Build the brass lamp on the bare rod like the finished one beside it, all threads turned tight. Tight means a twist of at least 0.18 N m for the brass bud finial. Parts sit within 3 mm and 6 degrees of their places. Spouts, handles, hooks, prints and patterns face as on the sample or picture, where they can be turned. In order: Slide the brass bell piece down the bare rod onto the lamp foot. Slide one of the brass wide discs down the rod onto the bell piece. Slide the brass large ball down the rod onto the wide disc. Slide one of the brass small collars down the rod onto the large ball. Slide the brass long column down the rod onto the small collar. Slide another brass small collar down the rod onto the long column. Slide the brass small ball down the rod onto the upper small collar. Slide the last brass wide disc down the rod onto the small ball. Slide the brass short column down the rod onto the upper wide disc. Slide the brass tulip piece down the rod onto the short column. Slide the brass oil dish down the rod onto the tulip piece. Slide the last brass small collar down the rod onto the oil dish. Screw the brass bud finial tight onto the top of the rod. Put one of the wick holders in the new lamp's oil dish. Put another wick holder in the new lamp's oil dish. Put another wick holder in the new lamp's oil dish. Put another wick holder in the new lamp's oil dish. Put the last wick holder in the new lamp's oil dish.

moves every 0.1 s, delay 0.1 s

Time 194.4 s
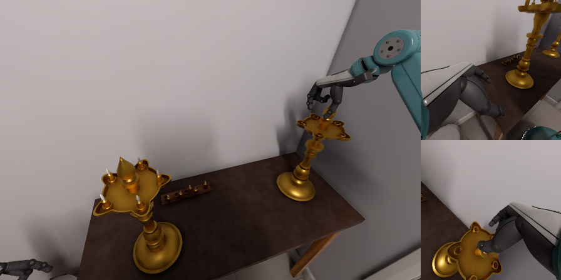C538 R590564370500600500460500591028t517517625i515577625m507543574e613554289 L401622272567574502504499400048t515496625i515410626m506456574e386582178 E482538

Re505495496
hold
hold
R500500500
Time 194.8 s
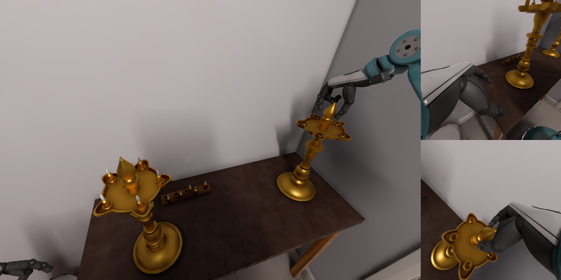C538 R594564370500600500459500591029t515516625i515577625m506544574e614553288 L401622272567574502504499400048t515496625i515410626m506456574e386582178 E482538

R500500501m499499500
R500499502
R501498501
R501499500
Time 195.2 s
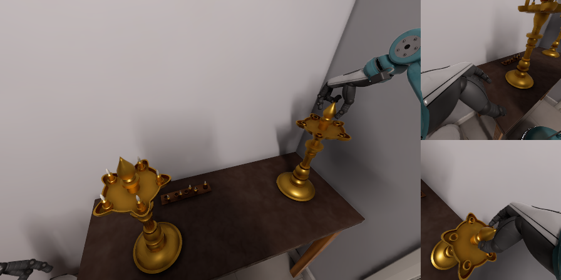C538 R594564370500600500459500591029t515516625i515577625m506543574e614553289 L401622272567574502504499400048t515496625i515410626m506456574e386582178 E482538

R501500498m501500500
hold
hold
hold
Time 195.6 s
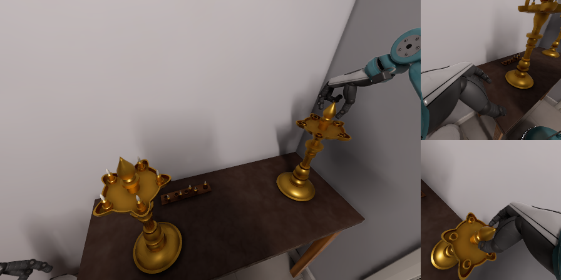C538 R594564370500600500459500591029t515516625i515577625m507543574e614553288 L401622272567574502504499400048t515496625i515410626m506456574e386582178 E482538

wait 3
R501501501
hold
R500500500
hold
R501500502
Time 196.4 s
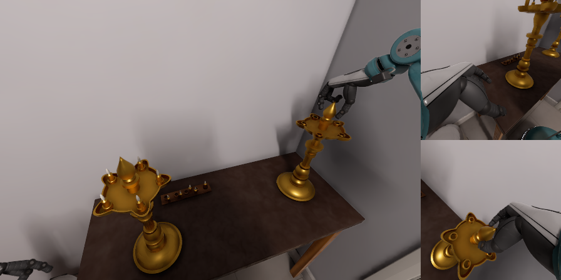C538 R595564370500600500459500591029t515516625i515577625m507543574e614553289 L401622272567574502504499400048t515496625i515410626m506456574e386582178 E482538

R509502515500498500500
R513503527500495500500
R501503530500493500500
R486501523500493499500
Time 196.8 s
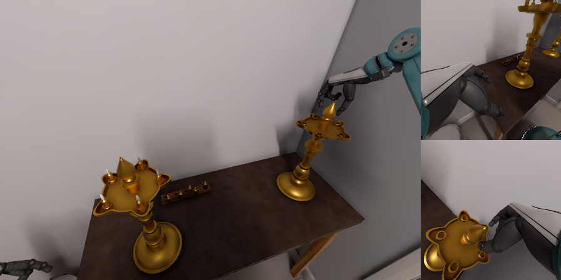C538 R597565378499600500454500589029t515516625i515577625m507543574e607551296 L401622272567574502504499400048t515496625i515410626m506456574e386582178 E482538

R486500507500494499500
R494500493500494499500
R502500485500494500500
R504500483500494500500
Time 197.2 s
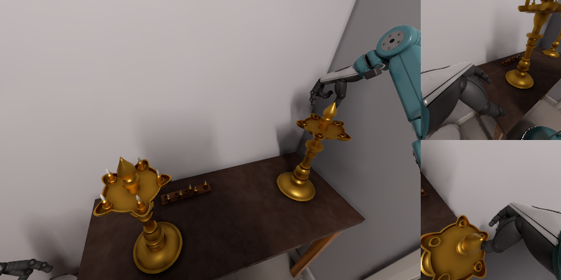C538 R594565378500600500446500584026t512519624i515577625m507543574e606551298 L401622272567574502504499400048t515496625i515410626m506456574e386582178 E482538

R499500481500494500500t504496500
R494500481500494500500t506497500
R488500485500494501500t507499500
R484500490500494501500t506502500
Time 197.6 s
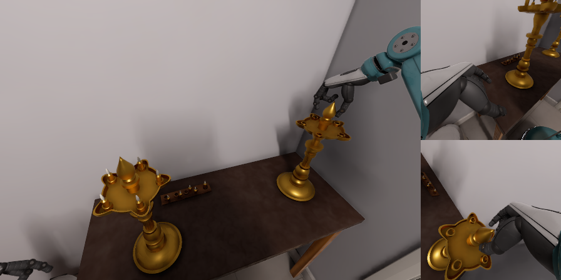C538 R593565371500600500439500579033t514513624i515577625m507543574e610553293 L401622272567574502504499400048t515496625i515410626m506456574e386582178 E482538

R482499496499493500500t505504500
R481499502499493500500t503505500
R478500512500494500500t501506500
R479500520500494500500t499506500
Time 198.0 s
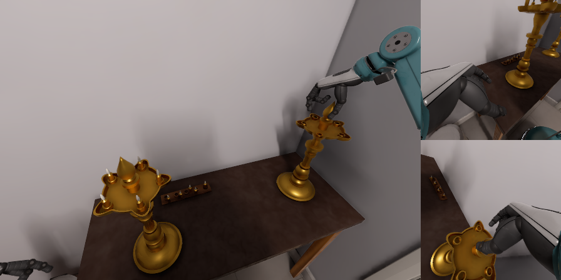C538 R585565372500600500431500573031t520514624i515577625m507543574e606553297 L401622272567574502504499400048t515496625i515410626m506456574e386582178 E482538

R493500526500494500500t497506500
R511500525500494500500t497501500
R522500509500494500500t497499500
R523500493501494500500t498498500
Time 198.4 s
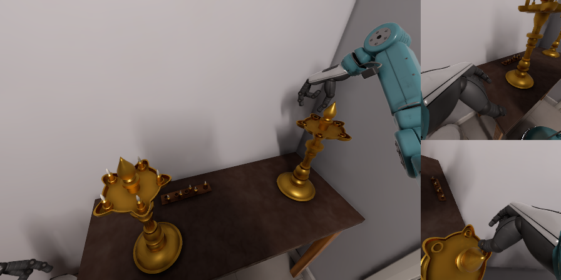C538 R587565380500600499425501566027t516518624i515577625m507543574e598547304 L401622272567574502504499400048t515496625i515410626m506456574e386582178 E482538

R519500486501494500500
R514501484500494500500t501495500
R508500482500494500500t504494501
R502500481499494500500t505495501
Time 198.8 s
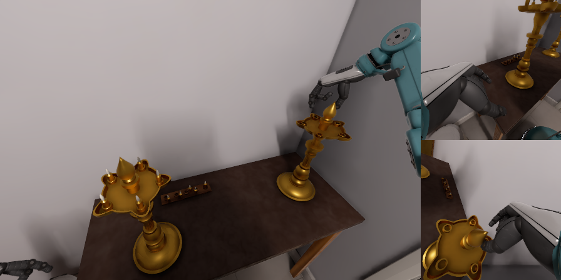C538 R593565374500600500419500559029t510516624i515577625m507543574e603548301 L401622272567574502504499400048t515496625i515410626m506456574e386582178 E482538

R502500484t507498500
R503500488500499500500t506500500
R504499493t503501500
Rt499502500
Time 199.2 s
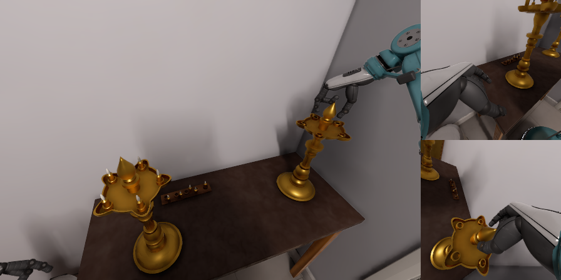C538 R594565369500600500417500556031t517514624i515577625m506544575e606550297 L401622272567574502504499400048t515496625i515410626m506456574e386582178 E482538

R501500499t498502500
hold
Rt499503500i500498500
R501500499500501500500t499505500i500495500
R501500499500502500500t500505500
R501500499500502500500t500504500i500496500
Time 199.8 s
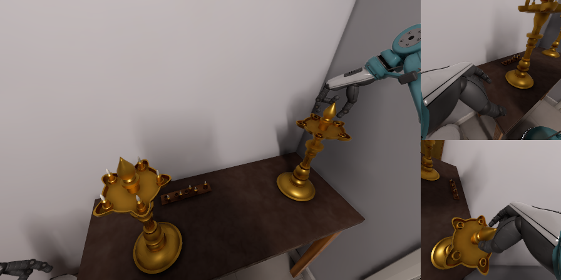C538 R594565369500600500418500557025t515519624i515574625m506544575e607550297 L401622272567574502504499400048t515496625i515410626m506456574e386582178 E482538

Rt500499500i500496500
R501501500500501500500i500496500
Ri500496500
Ri500496500
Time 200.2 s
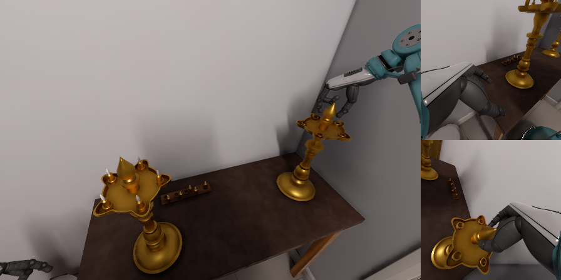C538 R594565369500600500419500558023t515518624i515569625m507544575e607550297 L401622272567574502504499400048t515496625i515410626m506456574e386582178 E482538

R501500499500501500500i500496500
Rt500501500i499500500
R501500499500503500500t501514498i502488497m500500498
R502500499500514500500t502527493i504476491m500500497
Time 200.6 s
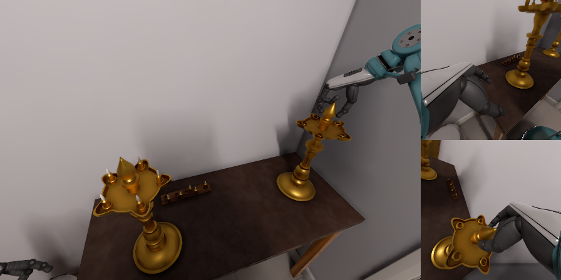C538 R594565369500600500420501560020t515520624i515567625m507544575e607550297 L401622272567574502504499400048t515496625i515410626m506456574e386582178 E482538

R502500499500526500500t503535488i505468486
R502500499500533500500m500500497
R501500499501534500500i504467485m500500497
R501500499501534500500t506532489m500500497e515500482
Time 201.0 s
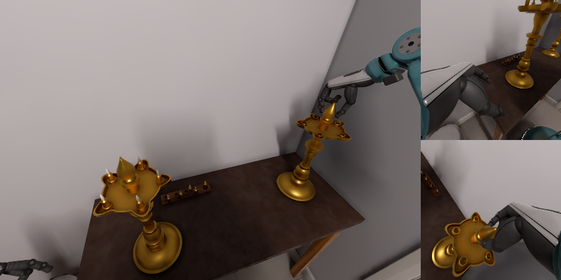C538 R595565369501600499451501587017t513523624i518566625m506545572e613553290 L401622272567574502504499400048t515496625i515410626m506456574e386582178 E482538

R501500499501534501500t507532489m500500497
R501500499501534501500
R501500499500534500500m500500497
R500500499500535500500
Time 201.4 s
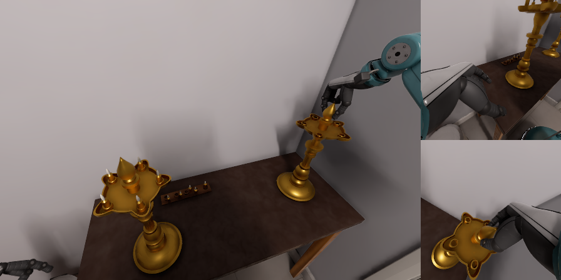C538 R595565369500600499498501600017t514523624i517566625m506545569e616553286 L401623272567574502504499400048t515496625i515410626m506456574e386583178 E482538

R500500499500535500500t506533488m500500497
R500500499501534500500
R500500499501532500500t507533488m500500497
R500500499500521499500
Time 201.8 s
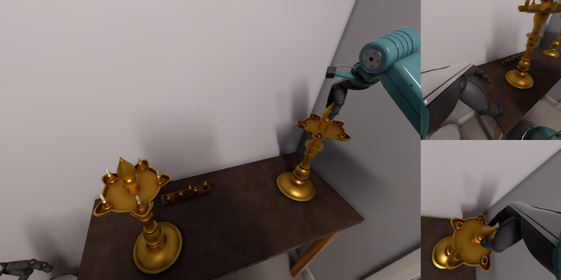C538 R595565369499600500545500589017t514523624i517566625m506545565e611555291 L401623272567574502504499400048t515496625i515410626m506456574e386583178 E482538

R500500499500508499500
Rm500500498
hold
Rt504525493i502475491m500500499
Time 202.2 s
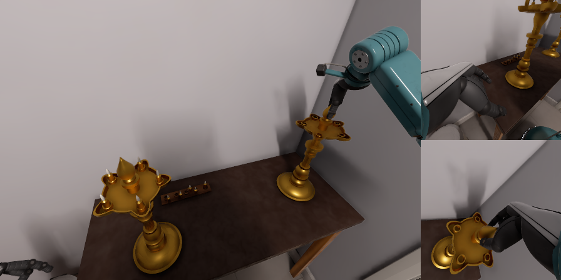C538 R595565369500600500551500586017t516523624i517566625m506545563e610555292 L401623272567574502504499400048t515496625i515410626m506456574e386583178 E482538

R499499500t501509499i500491498m500500501
Rt499500500i501500500
R500499500t499499500i502501500
Rt499499500i501501500
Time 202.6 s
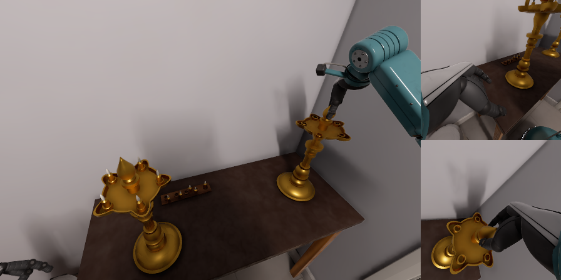C538 R595565369500600500551500586020t516521624i516569626m506545564e610555292 L401623272567574502504499400048t515496625i515410626m506456574e386583178 E482538

Rt500498500i501501500
Rt500495500i501504500m500499502
Rt500496500i500506500m500499505
R500500500500494500500t500498500i499504500m500499507
R500500500500485500500t500501500m500499507
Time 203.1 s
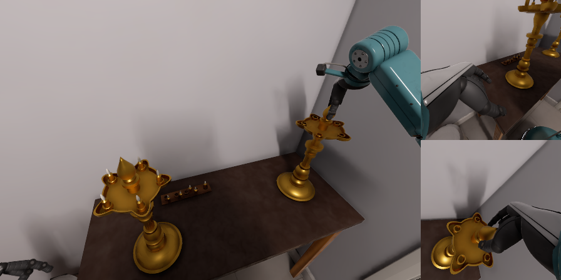C538 R595565369500600500549500587027t515517624i517575626m506544568e611555292 L401623272567574502504499400048t515496625i515410626m506456574e386583178 E482538

R500500500500471501500i499500500m500500505
R499501500500457501500m500500504
R499501501500449500500m500500504
R499501501500447500500
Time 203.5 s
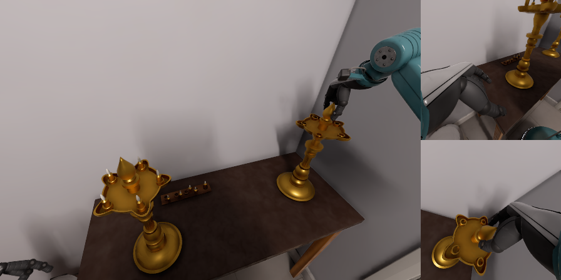C538 R595565369500600500495500600025t515518624i516575626m506543574e616553287 L401623272567574502504500400048t515496625i515410626m506456574e386583178 E482538

R499501501500447500500
R498500501500447500500
R498501500500447500500m499500501
R498501500500448500500
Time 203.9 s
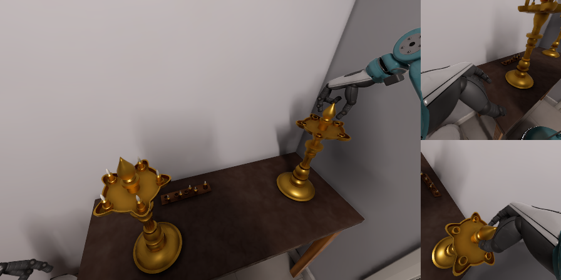C538 R595565369499600499427500568025t515518624i516575626m506543575e609551294 L401623272567574502504499400048t515496625i515410626m506456574e386583178 E482538

R498500499501464499500
R498499499501485499500m500501500
R501500499500497499500
Rm500500499
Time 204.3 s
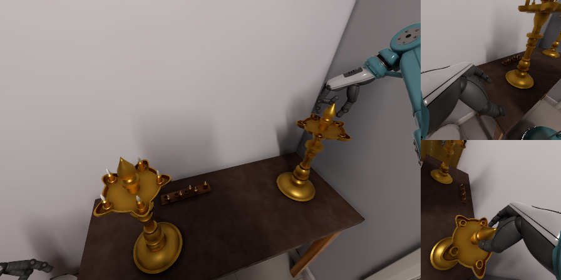C538 R594565369499600500409499541026t515518624i516575626m506544576e603546301 L401623272567574502504499400048t515496625i515410626m506456574e386583178 E482538

hold
Rt499502500i499497500
R501500499500501500500t499505500i499494500
R501500499500502500500t500505500i500494500
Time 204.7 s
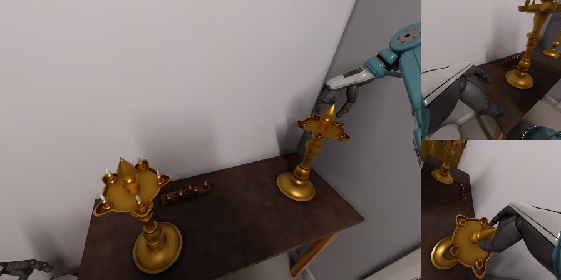C538 R594565369500600500409500541023t515520625i515572626m506544575e603546301 L401623272567574502504499400048t515496625i515410626m506456574e386583178 E482538

R501500500500502500500t501500500i500493500
Rt500499500i500493500
R500500500500501500500t500504499i500495499m501499499
Rt501518496i502483494m501500497
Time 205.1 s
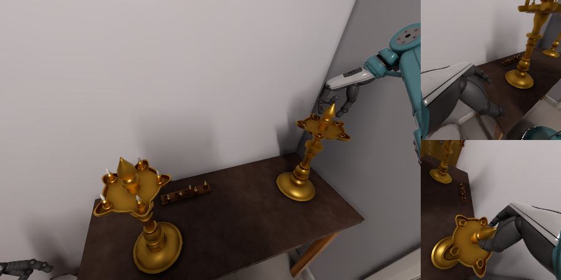C538 R594565369500600500410500543021t515520625i515567626m506544575e603546301 L401623272567574502504499400048t515496625i515410626m506456574e386583178 E482538

R501500499500501500500t503530491i505472489m500500497
R501500499500502500500t504534489i506468486m500500497
R501500499500513500500t504534488i503467485m500500497
R501500499501527500500t508533488m500500497
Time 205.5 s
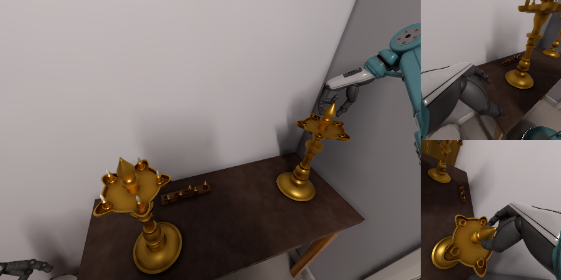C538 R594565369500600499413501550017t513523624i517566625m506544571e605548299 L401623272567574502504499400048t515496625i515410626m506456574e386583178 E482538

R501500500501536500500t507530490i504470487m500500497
R501500499500538500500t508533488i504467485m500500497
R501499499500538501500t506533488m500500497
R500499499501538501500i506468486m500500497
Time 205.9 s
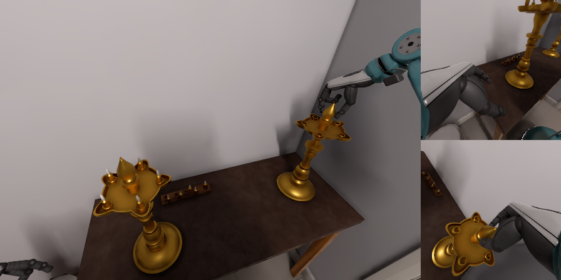C538 R595565369500600499451501587017t516523624i515566625m506544568e613553289 L401623272567574502504499400048t515496625i515410626m506456574e386583178 E482538

R500500499501538500500m500500497
R500500499501537500500
R500499499501537500500m500500497
R500500499500538500500
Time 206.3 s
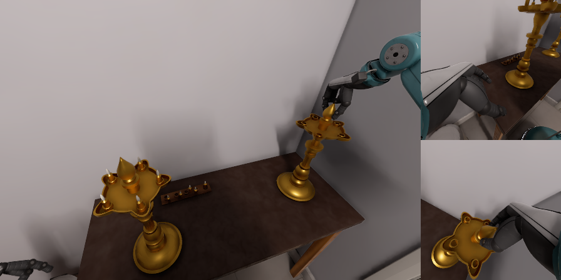C538 R595565369500600499503501600017t515524624i516567625m506544565e616553286 L401623272567574502504499400048t515496625i515410626m506456574e386583178 E482538

R500500500500538501500
R500499500501537500500
R499499500501526500500i506467485m500501499
R499499500501512500500
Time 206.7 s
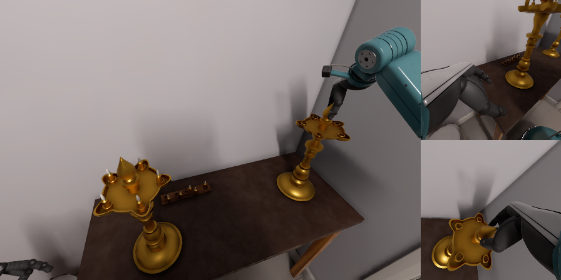C538 R595565369499600500549501587017t514523624i515567625m506545563e611555292 L401623272567574502504499400048t515496625i515410626m506456574e386582178 E482538

hold
hold
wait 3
R500499500500500499500
hold
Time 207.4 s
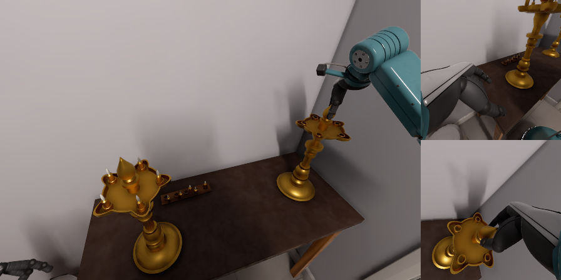C538 R595565369499600500551501586017t514523624i515567625m506545562e610555292 L401623272567574502504499400048t515496625i515410626m506456574e386583178 E482538

hold
R500498499t504521495i504479493
Rt501504499i501496499
Rt500499500i500501500
Rt500499500i499501500
R500498500t500498500i500501500
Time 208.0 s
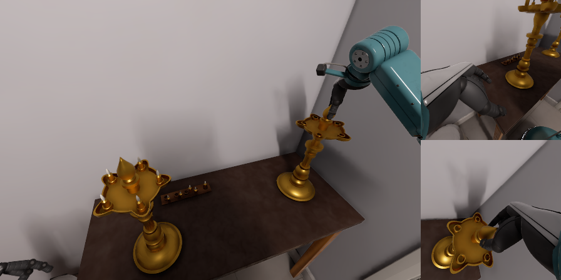C538 R595565369500600500551500586021t514521624i515569626m506545562e611555292 L401623272567574502504499400048t515496625i515410626m506456574e386583178 E482538

Rt500498500i500501500
Rt500495500i500506500m500499503
R499501500500494500500t500497500m500499506
R499501500500485500500
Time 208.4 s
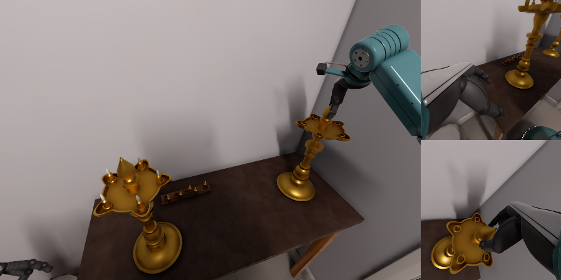C538 R595565369500600500549500587026t514518624i515574626m506544565e611554292 L401623272567574502504499400048t515496625i515410626m506456574e386583178 E482538

R500501500500471500500t501501500m500500506
R500500501500457501500m500499506
R500500501500449501500m500500506
R499500501500447500500m500500505
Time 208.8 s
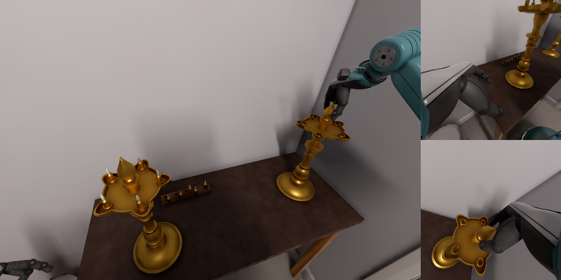C538 R595565369500600499495501600026t515518624i515576626m506543572e616553286 L401623272567574502504500400048t515496625i515410626m506456574e386583178 E482538

R499500501500447500500m500500504
R499500500500447500500
R499501500500447500500
R498501500501448500500m500500499
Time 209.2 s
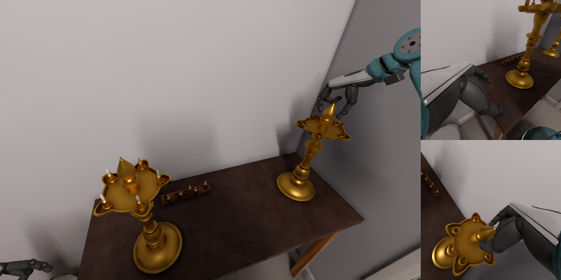C538 R595565369500600499427500568026t515519624i515576626m506543576e609551294 L401623272567574502504499400048t515496625i515410626m506456574e386583178 E482538

R498500500501464499500
R499500499500485499500
hold
hold
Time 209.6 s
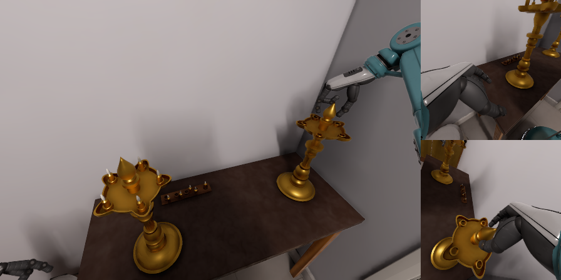C538 R594565369500600500409500541026t515518624i515576626m506544575e603546301 L401623272567574502504499400048t515496625i515410626m506456574e386583178 E482538

Rt500501500i500497499
R501500500500502500500t500504500i500493499
R501500500500503500500i500494500
Rt500504500
Rt500499500i500496500
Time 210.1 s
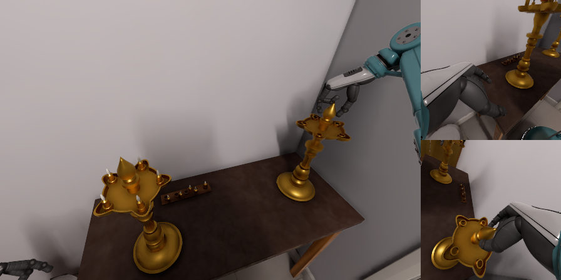C538 R594565369500600500410500543021t515521624i515570625m506544575e603546301 L401623272567574502504499400048t515496625i515410626m506456574e386583178 E482538

Rt500498500i500495500
R500500499500501500500t500501500i500499500
R500500499500504500500t501514498i502487497m500500498
R501501500500516500500t502527493i504475491m500500497
R501501500500529500500t504535488i506467486m500500497
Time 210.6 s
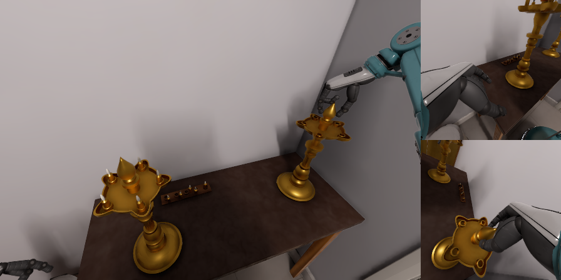C538 R594565369500600499412500548018t515522624i515567625m506544574e606548298 L401623272567574502504499400048t515496625i515410626m506456574e386583178 E482538

R501500500501536500500m500500497
R502500500501538500500t506535488i506468486m500500497
R501500500500538500500m500500497
R501500500500538500500m500500497
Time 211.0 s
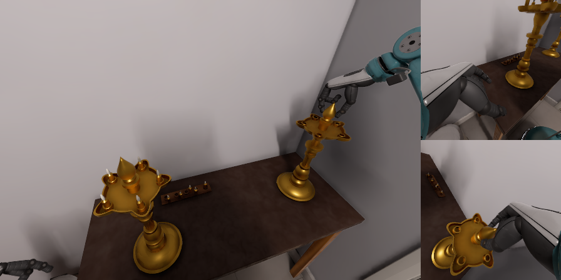C538 R594565369500600499447501585017t512523624i515566625m507544571e614552289 L401623272567574502504499400048t515496625i515410626m506456574e386583178 E482538

R502500499501538500500
R502500499501537500500t509535487m500500497
R502500499501529500500
R502500499501520500500e501498500
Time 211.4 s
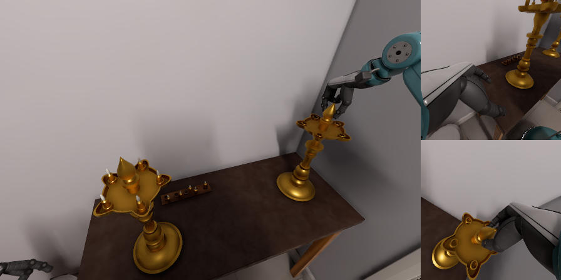C538 R595565369499600499496501600017t510524624i516566625m506545569e616553286 L401623272567574502504499400048t515496625i515410626m506456574e386583178 E482538

R501500499500515499500t512534487m500500497
R501500499500513499500
R501500499500513499500
R502500499500514500500t513534487m500500497
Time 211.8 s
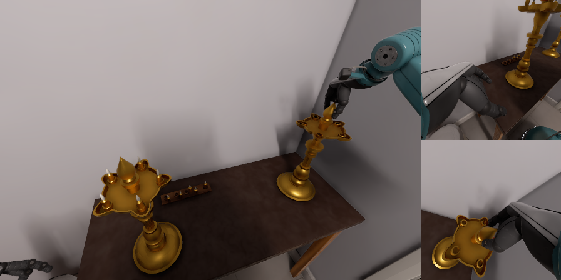C538 R595564369500600500516500599016t510524624i516566625m506546566e615552287 L401622272567574502504499400048t515496625i515410626m506456574e386582178 E482538

R500500500500495500500
R500500500500490500500
hold
hold
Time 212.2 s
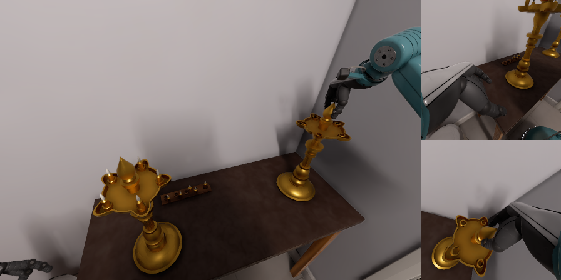C538 R594564369499600500514500599017t513524624i516566625m506546563e615552287 L401622272567574502504499400048t515496625i515410626m506456574e386582178 E482538

hold
R500499499t506518496i502483495
Rt500501500i500499500
Rt500499500i500501500
R500499500t501499500i500501500
Rt501498500i500501500
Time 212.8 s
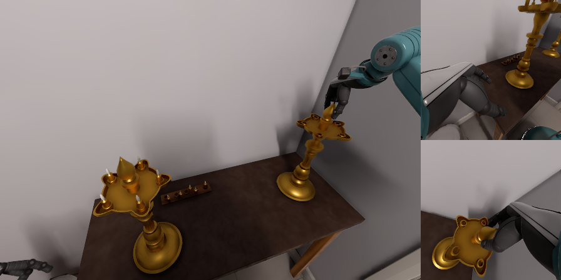C538 R595564369499600500514500599020t512522624i516569626m506546563e616552287 L401622272567574502504499400048t515496625i515410626m506456574e386582178 E482538

R500500500t500497500i500502500
Rt501494500i500507500m500499504
R500500500500495499500t502497500m500498507
R500500500500487499500i500503500m500498508
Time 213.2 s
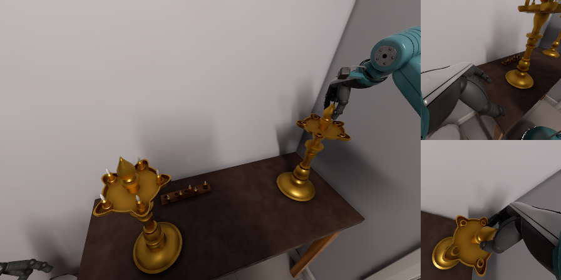C538 R595564369500600500512500599027t513517624i516574626m506544567e616552287 L401622272567574502504499400048t515496625i515410626m506456574e386582178 E482538

R500501500500475499500t502501500m500500503
R500501500500463500500m500500503
R499501501500457500500t501501500m500500504
R499501501500456500500m500500505
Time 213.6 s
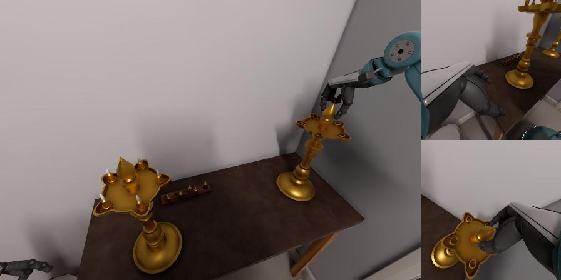C538 R595564369500600500465500594026t515518624i516575626m506543572e616552287 L401622272567574502504499400048t515496625i515410626m506456574e386582178 E482538

R499501500500468500500m500501504
R499500500501485500500m500501503
hold
hold
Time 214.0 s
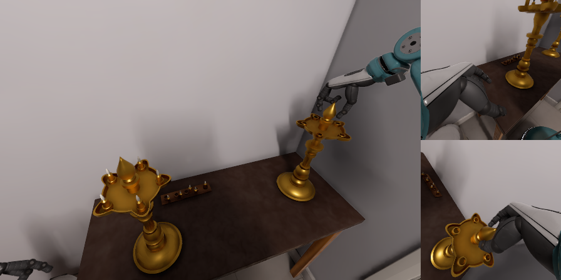C538 R594564369500600501439499579026t515518624i516575626m506544576e613552291 L401622272567574502504499400048t515496625i515410626m506456574e386582178 E482538

R500501500
Rm499499500
Rt500504500i499495500m500499499
R500500500499501500500t500505500i499494500m500500498
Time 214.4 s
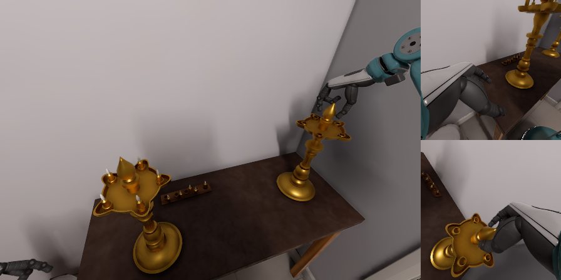C538 R594564369500600501439500579025t515519624i515574626m506544576e613552290 L401622272567574502504499400048t515496625i515410626m506456574e386582178 E482538

R500500500499502500500i500494500m500500498
R500500500500502500500t500499500i500493500
Ri500493500
R501500500500501500500t501509499i501491498
